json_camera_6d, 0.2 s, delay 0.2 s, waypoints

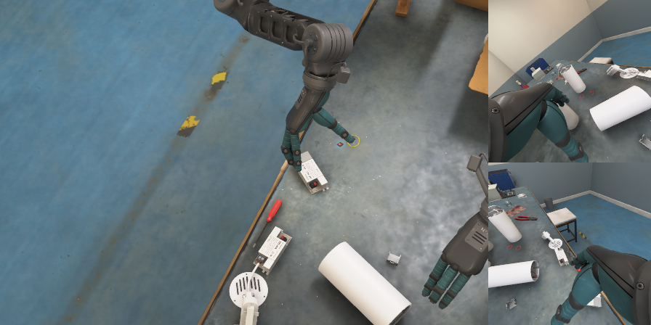R 157 -22 1360, 48 75 46, -87 46 16, 96, tips 15 -12 123, 21 106 124, 4 106 125, -13 107 122. L 357 189 1190, -2 58 82, 68 -59 43, 96, tips 15 12 123, 21 -106 124, 4 -106 125, -13 -107 122. Base. Camera 1352, -8 -49 -87
{"right": {"position": [0.157, -0.022, 1.360], "rotation": [0.094, 0.480, -0.872, -0.875, 0.458, 0.157], "gripper": 0.096, "thumb": [0.015, -0.012, 0.123], "index": [0.021, 0.106, 0.124], "middle": [0.004, 0.106, 0.125], "ring": [-0.013, 0.107, 0.122]}, "left": {"position": [0.357, 0.189, 1.190], "rotation": [-0.733, -0.564, 0.380, 0.680, -0.591, 0.433], "gripper": 0.096, "thumb": [0.015, 0.012, 0.123], "index": [0.021, -0.106, 0.124], "middle": [0.004, -0.106, 0.125], "ring": [-0.013, -0.107, 0.122]}, "base": [0.000, 0.000, 0.000]}

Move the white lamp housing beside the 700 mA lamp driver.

{"right": {"position": [0.154, -0.022, 1.360], "rotation": [0.094, 0.476, -0.875, -0.875, 0.458, 0.155], "gripper": 0.096, "thumb": [0.015, -0.012, 0.123], "index": [0.021, 0.106, 0.124], "middle": [0.004, 0.106, 0.125], "ring": [-0.013, 0.107, 0.122]}, "left": {"position": [0.354, 0.189, 1.190], "rotation": [-0.733, -0.565, 0.380, 0.680, -0.591, 0.434], "gripper": 0.096, "thumb": [0.015, 0.012, 0.123], "index": [0.021, -0.106, 0.124], "middle": [0.004, -0.106, 0.125], "ring": [-0.013, -0.107, 0.122]}, "base": [0.000, -0.001, -0.083]}
